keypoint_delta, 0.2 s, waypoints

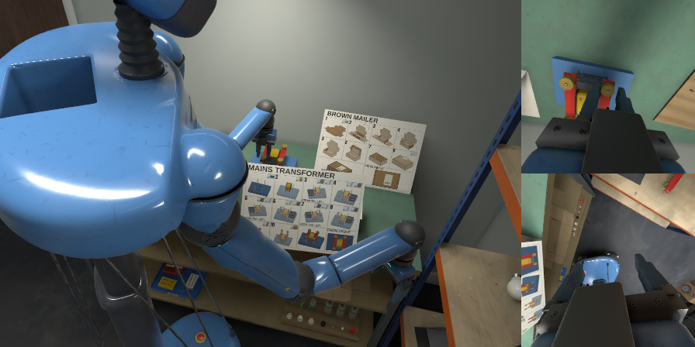R 409 939 608, 0 100 0, 38 0 -93, 94. L 51 965 1244, 0 100 0, -98 0 22, 32. Base. Camera 1936, 3 65 76, 100 -4 0

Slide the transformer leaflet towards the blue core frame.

R500500500 L500480500 B500500500
